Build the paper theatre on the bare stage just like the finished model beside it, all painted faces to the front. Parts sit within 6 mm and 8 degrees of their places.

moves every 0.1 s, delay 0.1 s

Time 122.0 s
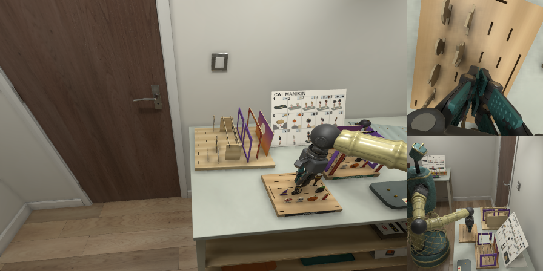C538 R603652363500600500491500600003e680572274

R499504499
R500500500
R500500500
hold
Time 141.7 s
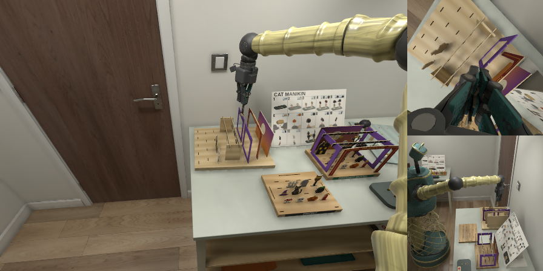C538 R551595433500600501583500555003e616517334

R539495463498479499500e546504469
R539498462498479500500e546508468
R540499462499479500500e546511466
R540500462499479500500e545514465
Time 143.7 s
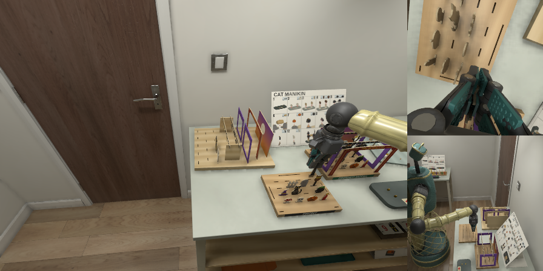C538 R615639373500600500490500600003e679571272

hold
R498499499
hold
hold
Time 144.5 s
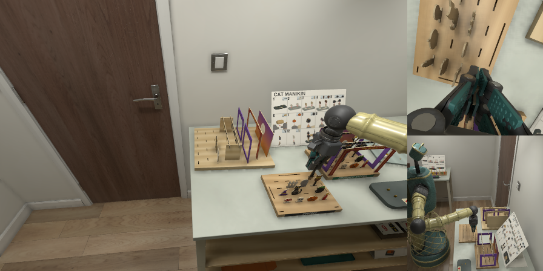C538 R615639373500600500491500600003e680571272

hold
R498499500
hold
hold
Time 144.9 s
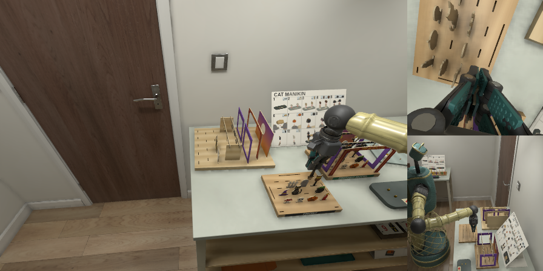C538 R615639373500600500491500600003e680571273

hold
R499501499
R499504499500501500500
R500505499
R500505500
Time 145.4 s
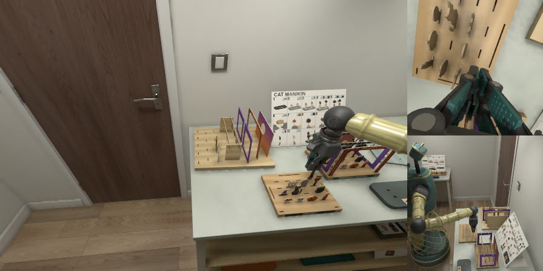C538 R615641373500600500491500600003e680571273

R499505500
R499505500
R499505500
R500505500
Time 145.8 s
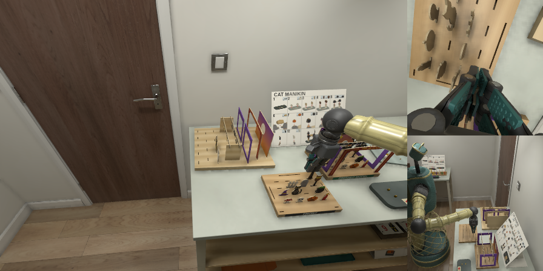C538 R615643373500600500491500600003e680571273

R500505499
R499504499
R499503500
R499503500
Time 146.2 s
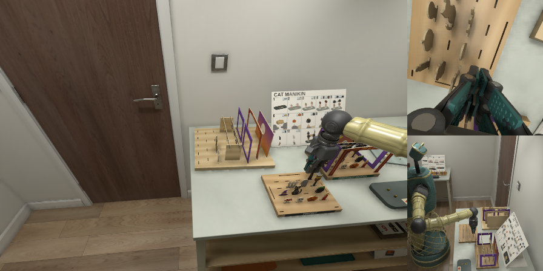C538 R615644373500600500491500600003e680571274

hold
R500500500500500500500
hold
R499500500
hold
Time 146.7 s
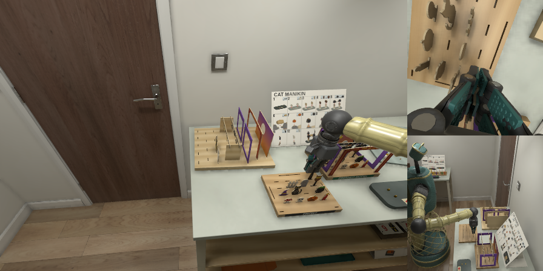C538 R615644373500600500491500600003e680571273

hold
hold
R499500499500500501510
R499500499500500501507
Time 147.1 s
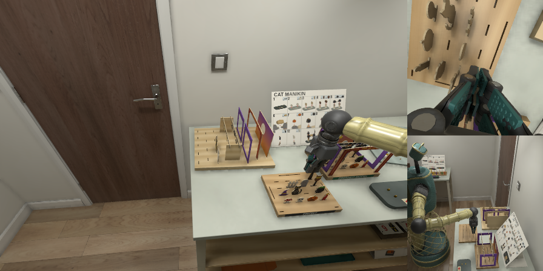C538 R615644373500600500491500600003e680571273

hold
hold
R499498500
R500491500
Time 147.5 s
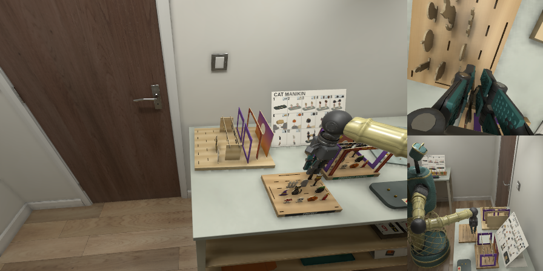C538 R615644373500600500491500600013e680571273

R500482500
R499468499
R498456500
R496453501
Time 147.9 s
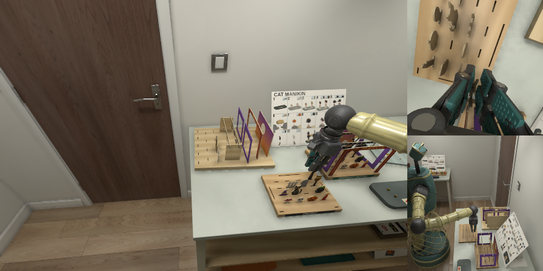C538 R615634373499600500491500600013e680571272

R492458502500501499500
R478468507499506499500
R462479512499512500500
R450489516500519500500
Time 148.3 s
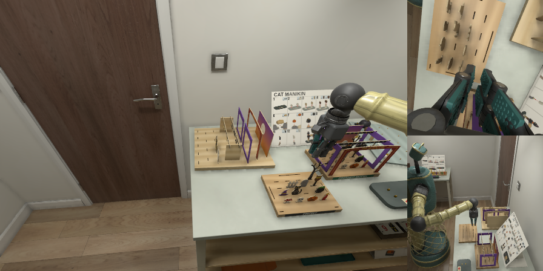C538 R608618375500600500498500600013e676558279

R446495516500525500500e475455539
R445497516500529500500e471457540
R445498517501530500500e468462540
R447498517501529501500
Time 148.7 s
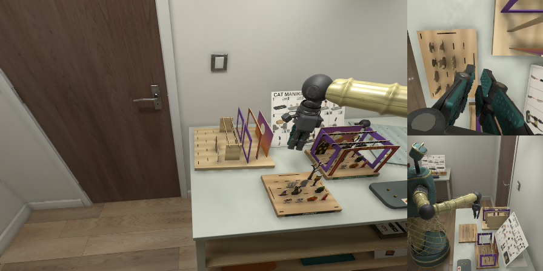C538 R586616382501600500534500594013e664539297

R448498517500529501500
R447498517500529501500e460470538
R445499517501529500500e459474537
R446500517501529500500e457477535
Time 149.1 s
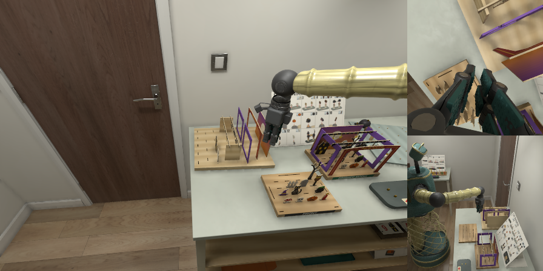C538 R564615389501600499570500571013e646525313

R447500517501530501500e455478533
R448505517501529501500e453482532
R449510517501528501500e453486531
R450516516501526501500e452492531
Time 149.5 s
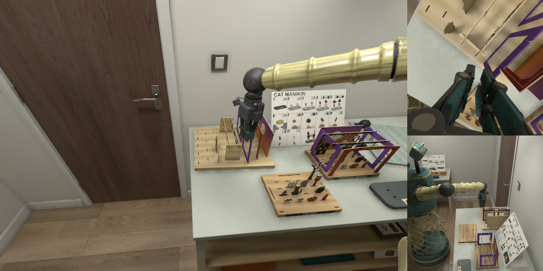C538 R541617396501600499594500535013e625517328

R452521515501523501500e454498530
R459526513501516501500
R468528511501509501500
R482526506501504501500
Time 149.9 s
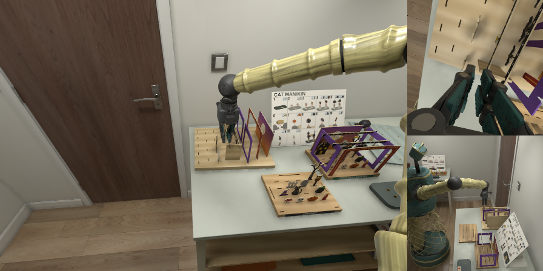C538 R522626402500600500600500507013e607517339

R494522502e493510509
R500513500e500508504
R501504500500500500500e501503501
hold
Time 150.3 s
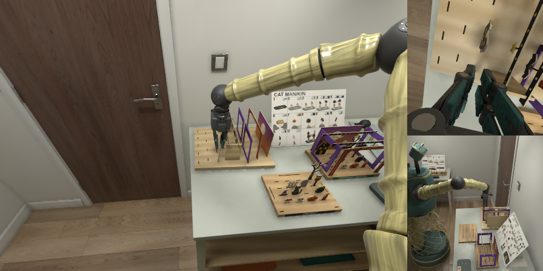C538 R519634403500600500600500505013e605520341

hold
R498508500
R498516500
R498524500
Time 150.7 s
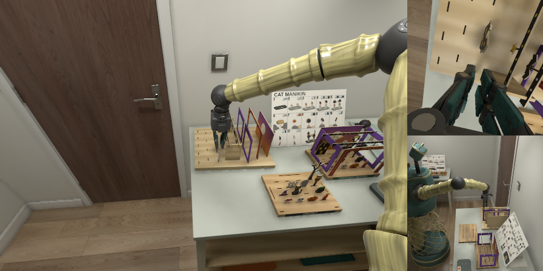C538 R519636404500600500600500505013e604521343

R499527500e496513509
R499523500e498513508
R499515500
R499507499
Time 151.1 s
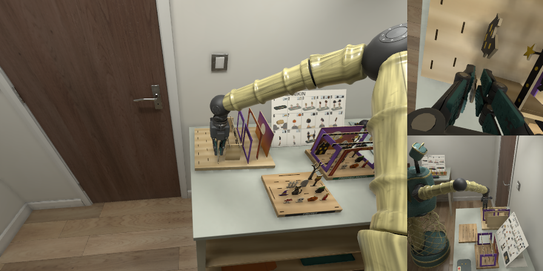C538 R518646403500600500600500505013e602526346

R499502499500501500487
hold
hold
hold
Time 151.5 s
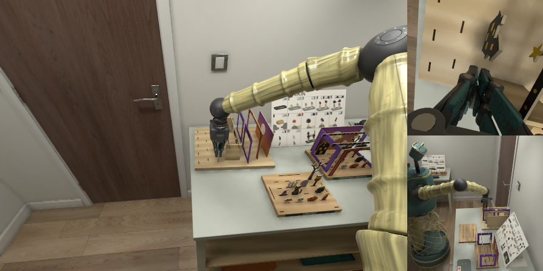C538 R518647403500600500600500504003e602526346

R500498500
R500492500
R500483500
R500469499e507487490
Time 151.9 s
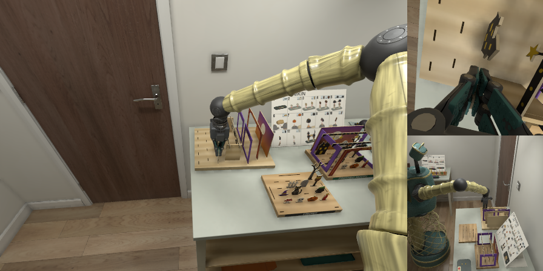C538 R519644403500600500600500504003e602524345

R499457499e509483487
R499450499e508480485
R500448500500500500500e508479484
R504453499500499500500e510482484
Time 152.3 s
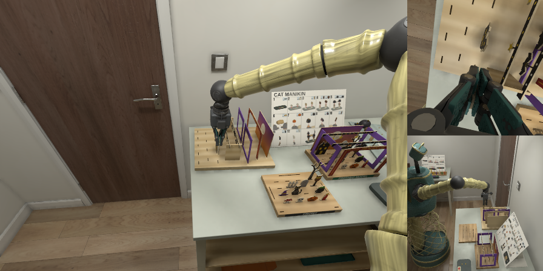C538 R519624403500600500600500504003e606516339

R512461496500497500500e515487483
R527475489499490500500e529496480
R542486484499482500500e542505477
R550496481500475500500e548512475
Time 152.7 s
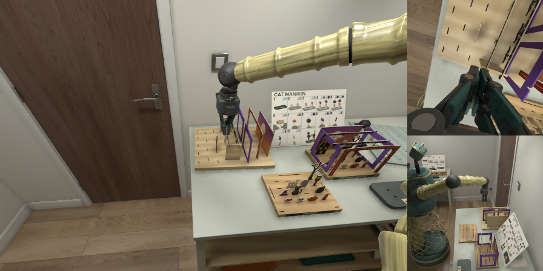C538 R530612399499600500598501519003e619513330

R552502480500470499500e551518473
R551506480499468499500e549522473
R550507480499468499500e547524471
R551508480499467499500e547527468
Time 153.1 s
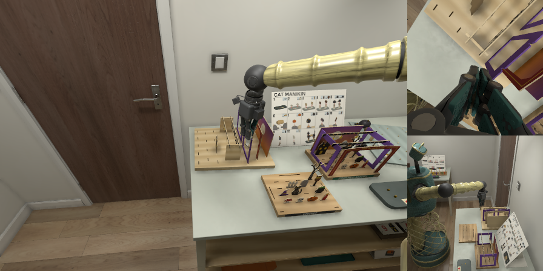C538 R551614391499600500580500560003e640522317

R552508480500467499500
R550513481500469500500
R548517482499470500500
R547522482499470499500e535537468
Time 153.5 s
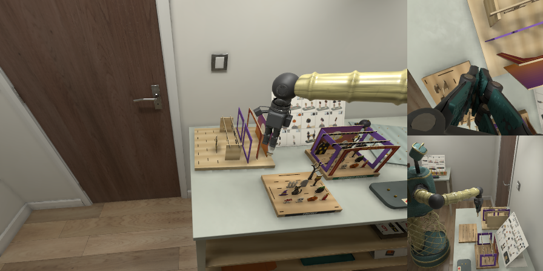C538 R573619383499600500544500590003e659535303

R547524482500470499500e533540466
R547525481500472499500e531542464
R545525482500474499500e527542464
R540528484500480499500e522540467
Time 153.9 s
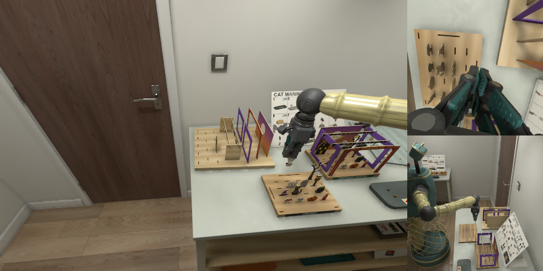C538 R593629375499600500504500600003e672554287

R534530487500487499500e517536472
R520528492500493499500e509522485
R508523496e501509498
R500513499e499501502
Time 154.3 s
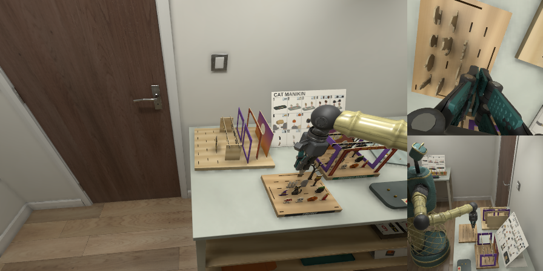C538 R602641371500600500491500600003e676564279

R498506500e499501502
R498501499500500500500
hold
R501500500
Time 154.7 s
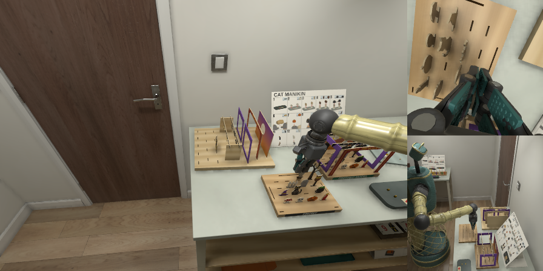C538 R603642372500600500491500600003e677564280

hold
hold
hold
R498499499
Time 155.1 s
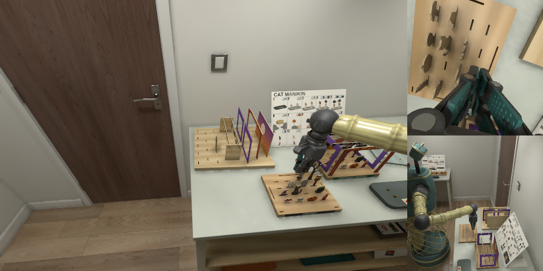C538 R603642372500600500491500600003e677564280

hold
R499499500
hold
hold
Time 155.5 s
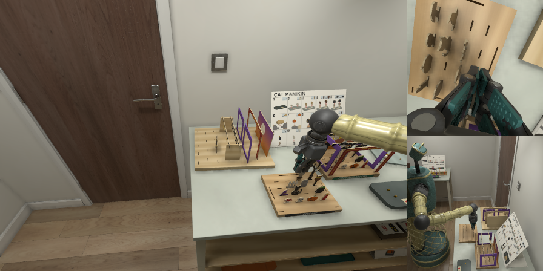C538 R602642372500600500491500600003e677564280

hold
R499501500
R499502500
R500503500
R500504500
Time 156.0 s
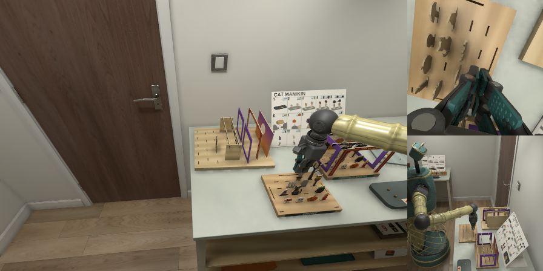C538 R602643372500600500491500600003e677564280

R499505500
R499505500
R499505500
R500505499
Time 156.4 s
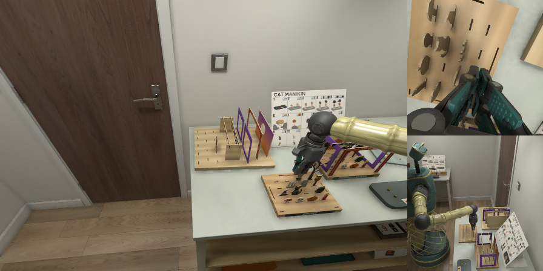C538 R602645372500600500491500600003e677564281

R500505499
R499505500
R499504500
hold
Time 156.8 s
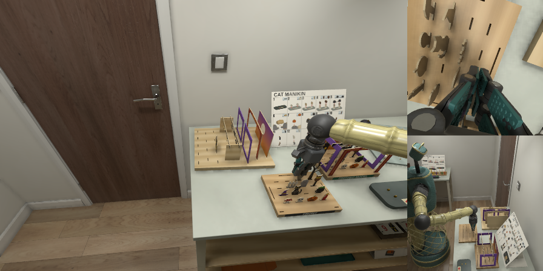C538 R602648372500600500491500600003e676564281

hold
R499499500
hold
hold
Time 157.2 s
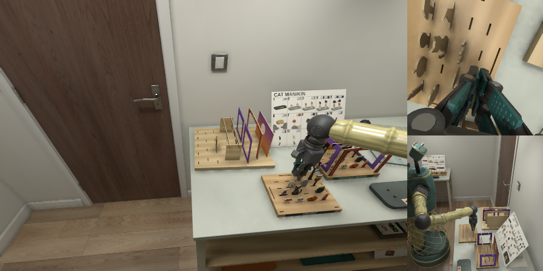C538 R602648372500600500491500600003e676564281

hold
R500500500500500500510
R500500500500500500507
hold
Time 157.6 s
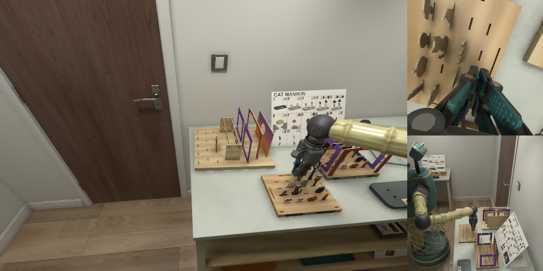C538 R603648372500600500491500600014e676564281

R499499499
R499496499
R499489500
R499479500
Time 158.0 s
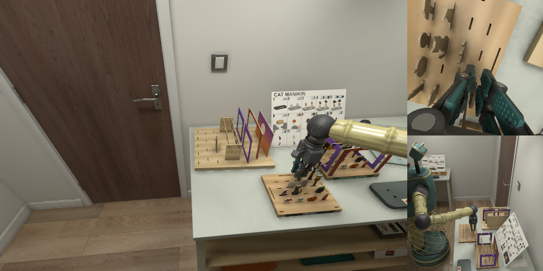C538 R602647372500600500491500600013e677564281

R499465499
R497457501
R492459504500501500500
R483466510500504500500
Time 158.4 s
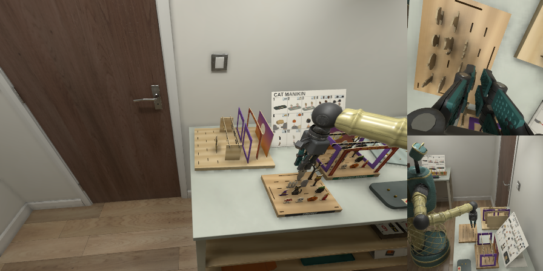C538 R601630373500600501492499600013e677561280

R471472518499510499500
R461476524499516499500e474455539
R457477525500522500500
R457478525500525500500
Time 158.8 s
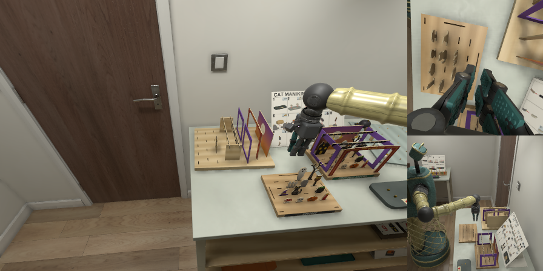C538 R587619381500600500514500599013e667543294

R458477525501526500500
R457482526501526500500
R455489527501527501500e462472535
R455496527500528501500e461479536
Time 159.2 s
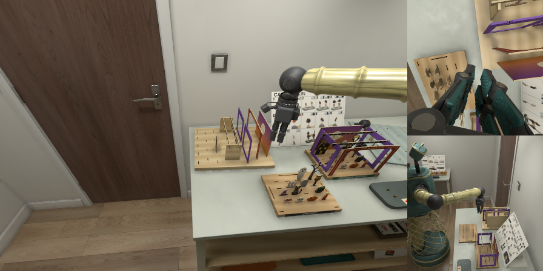C538 R571612391501600500546500589013e650528310

R455502528500528501500e458481536
R455506528501528500500e456483535
R455507528501528500500e455487533
R454507527501528500500e454490532
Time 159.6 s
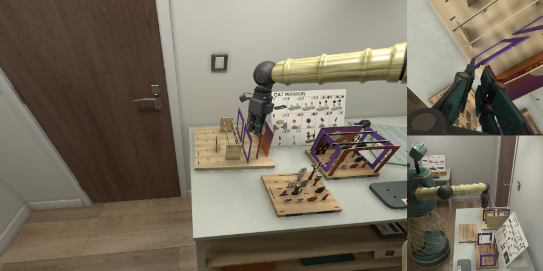C538 R551613403501600499578500562013e630520325

R454508528501528501500
R455509528501527501500
R456509528501526500500e452497527
R458510526501522500500e454501525
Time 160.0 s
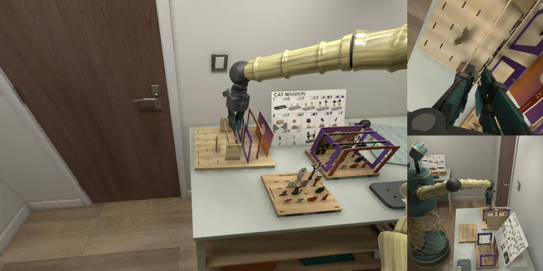C538 R532616415500600499597500526013e609517338

R463517523501516500500e461508523
R474523517501509500500e471511518
R487523509501504501500e486510511
R497517503e497507505
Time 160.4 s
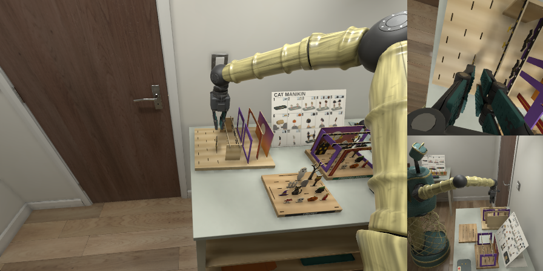C538 R518624424501600499600500505013e595521346

R502508500e501504502
R501503499
hold
hold
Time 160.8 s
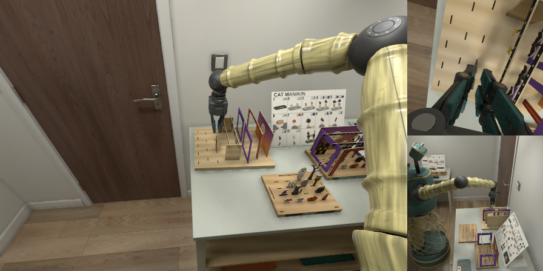C538 R517628424500600500600500505013e595522347

hold
hold
R501500500
R502500500
